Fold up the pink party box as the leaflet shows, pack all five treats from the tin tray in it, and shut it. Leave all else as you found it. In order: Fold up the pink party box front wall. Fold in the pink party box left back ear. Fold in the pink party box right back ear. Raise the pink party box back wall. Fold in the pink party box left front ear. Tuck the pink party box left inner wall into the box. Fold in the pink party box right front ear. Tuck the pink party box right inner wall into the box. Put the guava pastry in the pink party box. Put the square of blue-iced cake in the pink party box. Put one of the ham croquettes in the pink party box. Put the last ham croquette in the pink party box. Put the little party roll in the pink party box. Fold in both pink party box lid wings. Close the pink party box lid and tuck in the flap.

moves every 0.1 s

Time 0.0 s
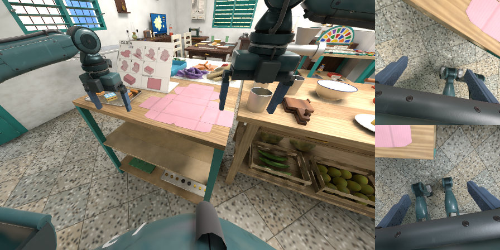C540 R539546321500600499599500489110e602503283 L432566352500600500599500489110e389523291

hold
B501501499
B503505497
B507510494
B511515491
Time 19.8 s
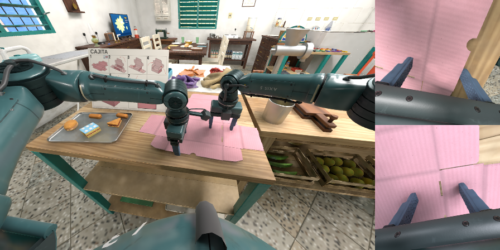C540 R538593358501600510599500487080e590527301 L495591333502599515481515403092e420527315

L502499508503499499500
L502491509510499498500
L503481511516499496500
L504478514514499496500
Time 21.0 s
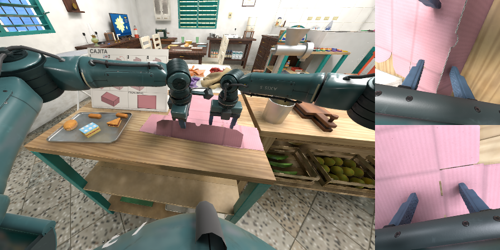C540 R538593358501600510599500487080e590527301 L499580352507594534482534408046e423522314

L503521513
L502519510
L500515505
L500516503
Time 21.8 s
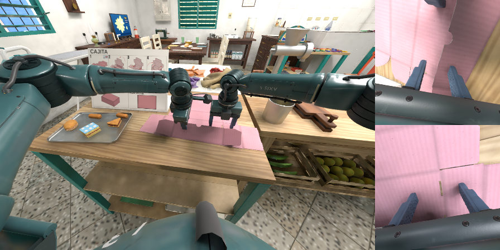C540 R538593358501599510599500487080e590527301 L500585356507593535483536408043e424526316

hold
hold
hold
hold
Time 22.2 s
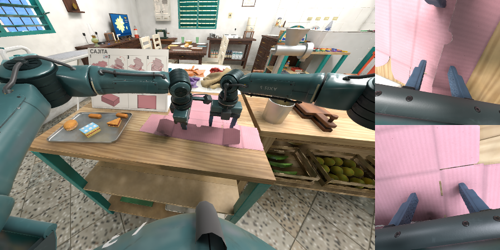C540 R538593358501600510599500487080e590527301 L500585356507593535483536408043e424526316

hold
hold
hold
hold
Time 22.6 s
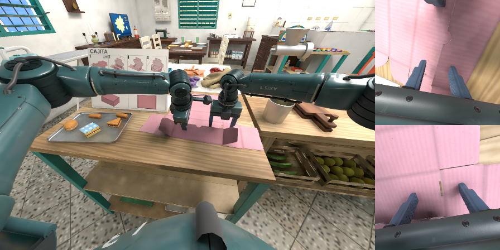C540 R538593358501600510599500487080e590527301 L500586356507593535483536408044e424526316

hold
hold
hold
hold
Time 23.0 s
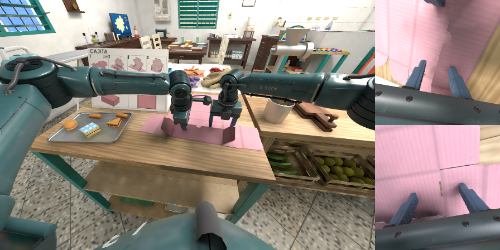C540 R538593358501600510599500487080e590527301 L500586356507593535483536408044e424527316

hold
hold
hold
hold
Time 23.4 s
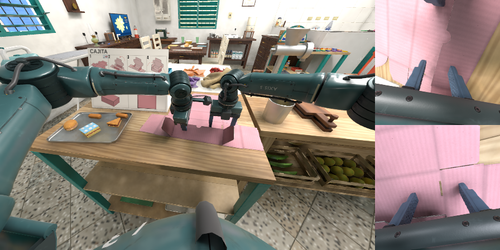C540 R538593358501600510599500487080e590527301 L500586356507593535483536408044e424527316

hold
hold
hold
L499504500498499501540
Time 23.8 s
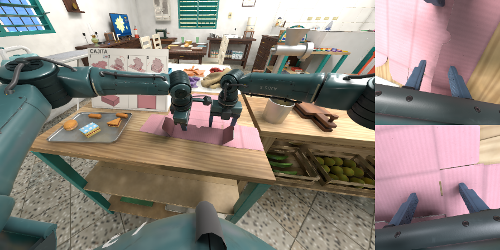C540 R538593358501600510599500487080e590527301 L500586356507594535483535408044e424527316

L495490504497497500540
L491476509496492499540
L491478513494483497537e501489498
L493490513491475495500e505494500
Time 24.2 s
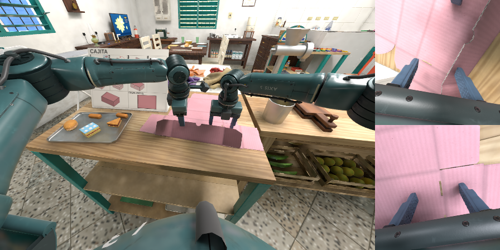C540 R538593358501600510599500487080e590527301 L496578359505596529501529404076e424524315

L493498515489471494500e506502502
L492501516489471493500e506504503
L493503517490471493500
L493504518490470493500
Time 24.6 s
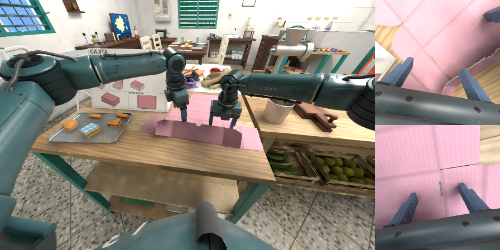C540 R538593358501600510599500487080e590527301 L493578365505599515546511412090e427525316

L493506518490470494500
L492507519491471495500
L492509523493471498500
L490512526493469500500e520504504
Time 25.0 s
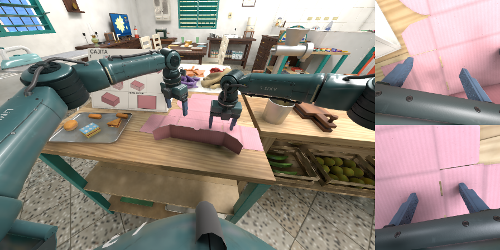C540 R538593358501600510599500487080e590527301 L489581373507600505580498440090e431529318

L490514527494469501500
L490516527495470502500
L492522521496476502500
L495525515497484501500
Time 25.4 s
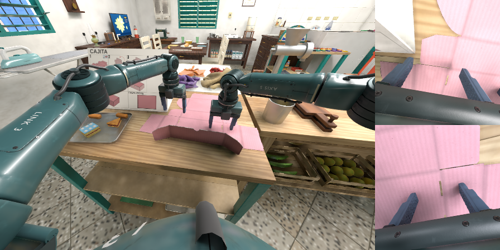C540 R538593358501600510599500487080e590527301 L485587383504600500597496477090e442532320

L497524509499492501500
L499520505
L500514503500500500500
hold
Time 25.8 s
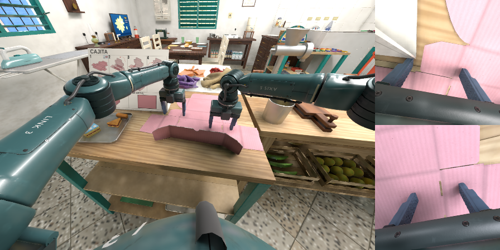C540 R538593358501600510599500487080e590527301 L484592384503600500598497482090e444536320

hold
L509506504499501499500
L517505507499502499500
L518504505
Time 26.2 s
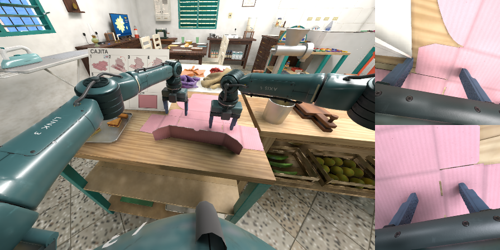C540 R538593358501600510599500487080e590527301 L488592385502600499598498481090e450537320

L513505503
hold
L507504502
L507500501
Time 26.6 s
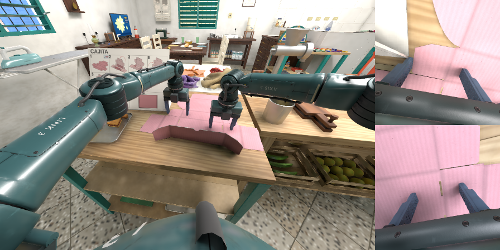C540 R538593358501600510599500487080e590527301 L489592385502600499598498481091e453537320

L508495501
L509491501
L510490501500502498500
L512489500500502497500
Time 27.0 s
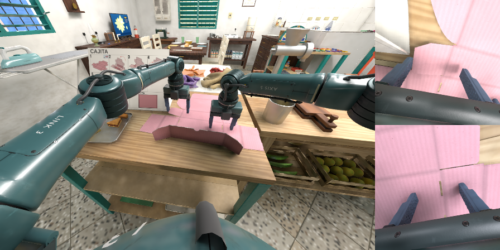C540 R538593358501600510599500487080e590527301 L489588385502600499598498481092e453535320

L514488500500502496500
L517487500499502494500
L519488499498502493500
L522490498498502492500
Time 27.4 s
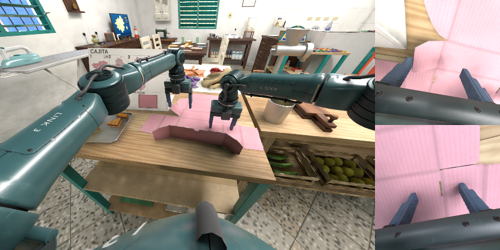C540 R538593358501600510599500487080e590527301 L493581385506600498598493481092e455533320

L524493498498502491486
L525498497498502489500
L526503497497502487476
L526512497497502488500
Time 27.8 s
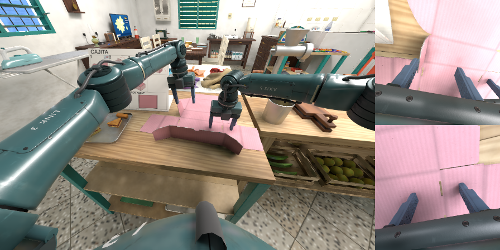C540 R538593358501599510599500487080e590527302 L500575383518598497596482481066e457531320

L526520498497501490481
L521531499497501493500e501513501
L516537500498501496494
L511531501
